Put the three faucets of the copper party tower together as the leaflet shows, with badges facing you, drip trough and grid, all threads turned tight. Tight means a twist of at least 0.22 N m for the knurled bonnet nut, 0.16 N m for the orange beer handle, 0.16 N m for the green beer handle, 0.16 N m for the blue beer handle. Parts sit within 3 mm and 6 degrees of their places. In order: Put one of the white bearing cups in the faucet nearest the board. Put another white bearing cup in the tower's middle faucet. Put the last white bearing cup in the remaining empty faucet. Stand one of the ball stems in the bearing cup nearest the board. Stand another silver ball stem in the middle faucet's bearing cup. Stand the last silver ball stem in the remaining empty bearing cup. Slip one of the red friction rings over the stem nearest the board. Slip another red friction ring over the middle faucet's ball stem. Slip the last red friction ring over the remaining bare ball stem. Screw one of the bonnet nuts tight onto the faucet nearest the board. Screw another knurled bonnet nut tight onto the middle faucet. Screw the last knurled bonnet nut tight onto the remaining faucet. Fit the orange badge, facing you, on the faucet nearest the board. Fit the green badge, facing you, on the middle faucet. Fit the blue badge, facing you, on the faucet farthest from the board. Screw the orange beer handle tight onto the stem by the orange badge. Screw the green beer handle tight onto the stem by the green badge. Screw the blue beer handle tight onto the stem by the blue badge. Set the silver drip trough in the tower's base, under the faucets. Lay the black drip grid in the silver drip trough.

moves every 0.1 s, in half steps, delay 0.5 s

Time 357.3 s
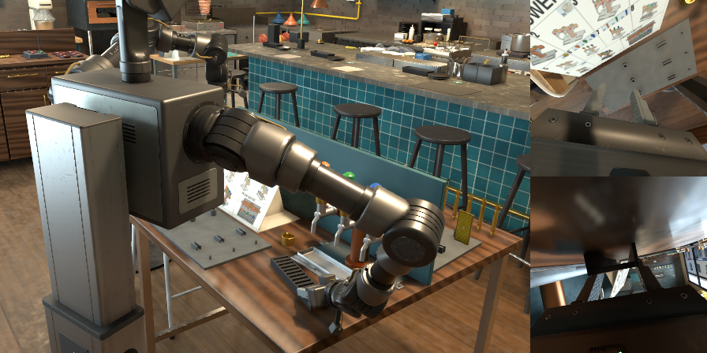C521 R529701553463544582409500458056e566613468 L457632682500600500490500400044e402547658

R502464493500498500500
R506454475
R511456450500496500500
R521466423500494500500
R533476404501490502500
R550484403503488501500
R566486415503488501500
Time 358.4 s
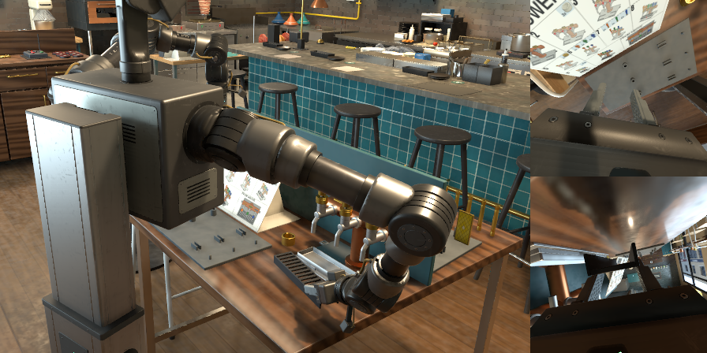C521 R534691539459545580411500455056e566601456 L457632682500600500490500400044e402547658

R596508565500494500500
R577506567
R544504563499496498500
R512500555501496497500
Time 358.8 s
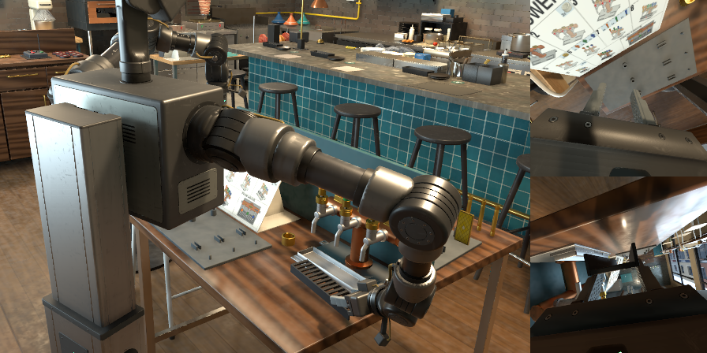C521 R550688527453544577415500448056e565595452 L457632681500600500490500400044e402547658

R473496541502496499500e508498523
R444494527500496500500
R432492518
R440492516
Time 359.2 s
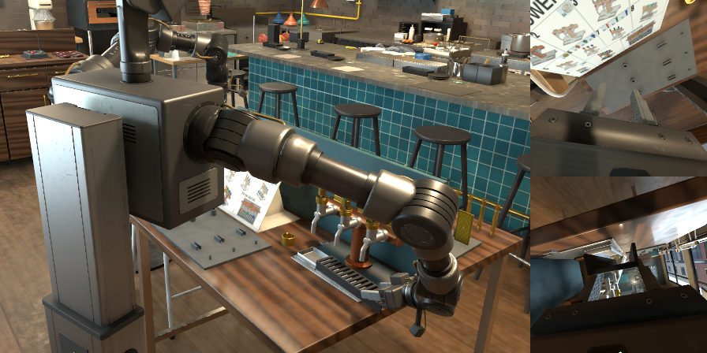C521 R569690537449544574417499444056e568602463 L457632682500600500490500400044e402547658

R468492525
R500494538501498502500
R527496542
R537498536
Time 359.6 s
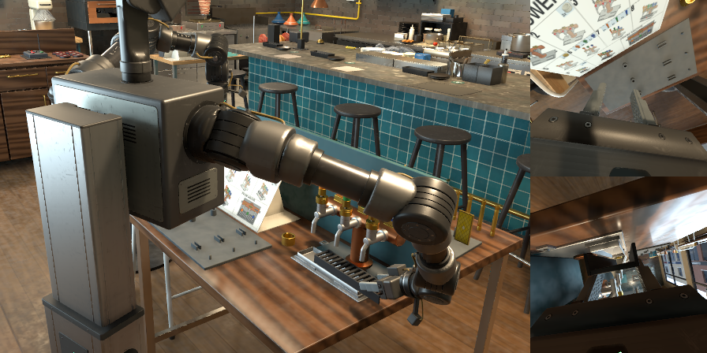C521 R566689546448544573419500442056e570602468 L457632682500600500490500400044e402547658

R532500525
R522498516
R512498511
R509498508
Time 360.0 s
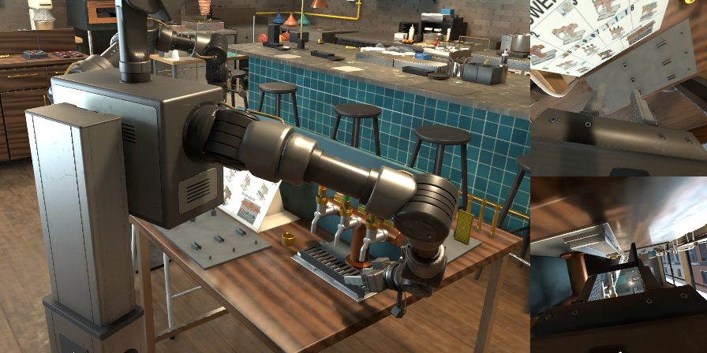C521 R559688551447545572419500441056e571601469 L456632681500600500490500400044e402547658

hold
R503500501
R502500499502500499500
hold
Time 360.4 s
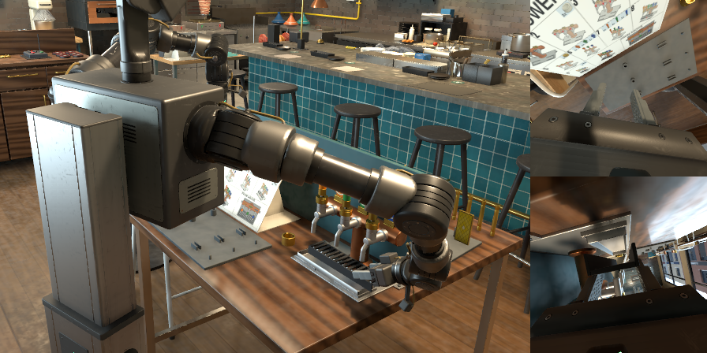C521 R565688557446544572420500440056e572603474 L457632682500600500490500400044e402547658

hold
hold
R489504518501500496500
R478510535499500492500
